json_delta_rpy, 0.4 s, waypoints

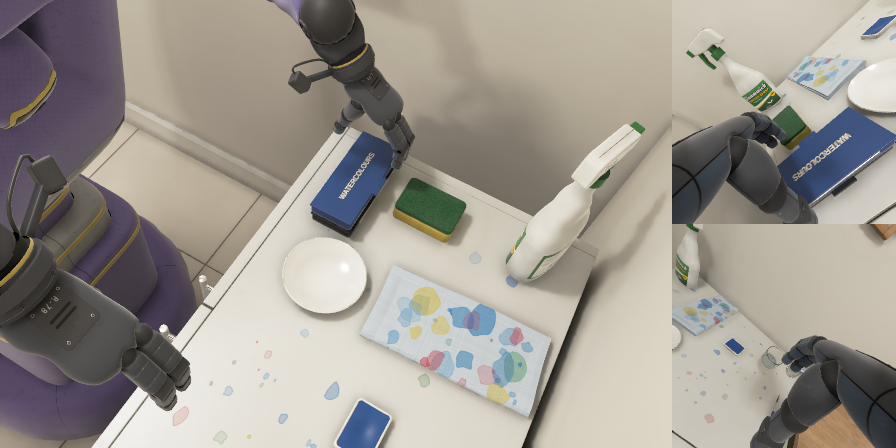R 549 -185 283, 0 0 -100, 100 0 0, 83, tips 17 -11 104, 26 92 107, 7 92 107. L 559 295 81, -1 0 -100, -100 -1 1, 83, tips 17 11 104, 26 -92 107, 7 -92 107. Camera 761 -274 809, -20 49 -85, 87 49 8

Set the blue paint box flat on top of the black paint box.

{"right": {"position": {"x": 0.0, "y": -0.2, "z": 0.0}, "rotation": {"roll": 0.0, "pitch": -0.1, "yaw": 0.0}}, "left": {"position": {"x": -20.5, "y": -32.8, "z": 40.1}, "rotation": {"roll": 0.0, "pitch": 0.1, "yaw": -0.1}, "thumb": {"thumb_x": -0.1, "thumb_y": -0.2, "thumb_z": -0.1}, "index": {"index_x": 0.0, "index_y": 0.2, "index_z": 0.0}, "middle": {"middle_x": 0.0, "middle_y": 0.2, "middle_z": 0.0}}}
